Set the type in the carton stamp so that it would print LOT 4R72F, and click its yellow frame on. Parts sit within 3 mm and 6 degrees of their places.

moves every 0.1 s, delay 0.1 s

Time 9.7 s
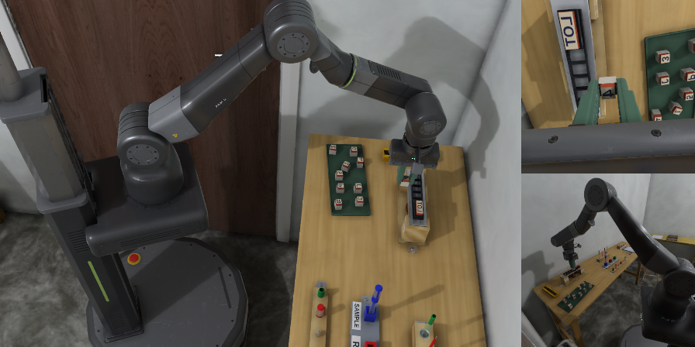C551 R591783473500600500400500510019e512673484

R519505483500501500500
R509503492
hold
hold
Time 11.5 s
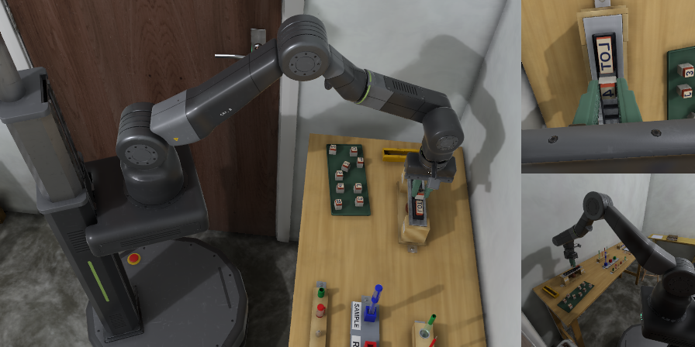C551 R598787467499600500401499511019e519681480

R499508500
R499506500
R499505501
R499505501
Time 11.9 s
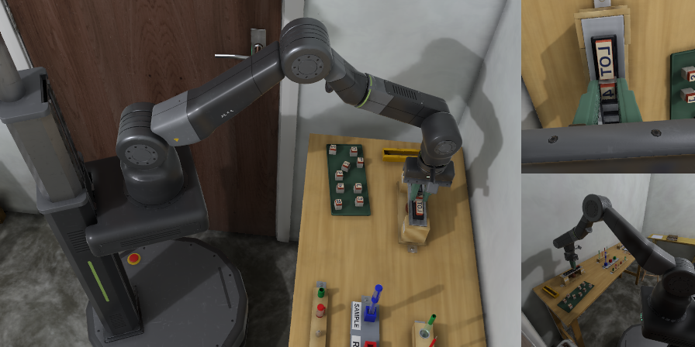C551 R598791467499600500401499511019e520683480

R499505501
R499503500
hold
hold
R499500500500500500512
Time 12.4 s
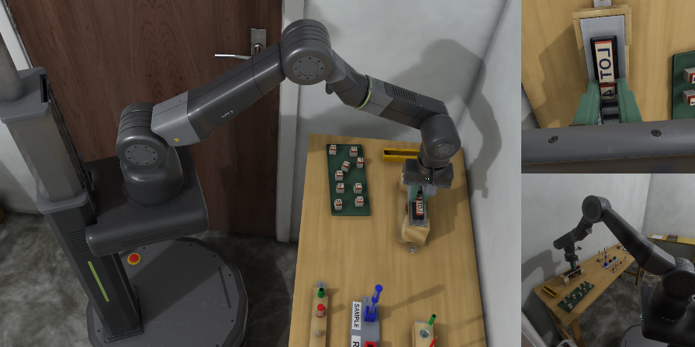C551 R598792467499600500401499511019e521683480

hold
hold
hold
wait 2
R498493501
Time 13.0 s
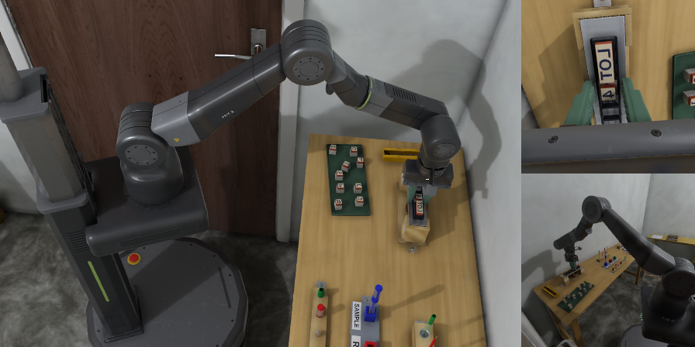C551 R598792467499600500401499511031e521684480

R497483501500498499500
R494479501500493498500
R487484502500487498500
R481491504499483497500
